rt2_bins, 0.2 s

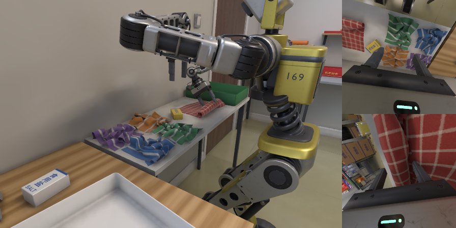R 379 -263 38, -61 -1 -79, 79 3 -61, 71. L 351 97 252, 0 0 -100, -4 100 0, 79. Base. Camera -150 805 413, 57 -75 -35, -79 -61 1

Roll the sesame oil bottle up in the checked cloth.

0 128 128 128 127 101 128 90 128 128 128 128 128 128 73 128 128 128
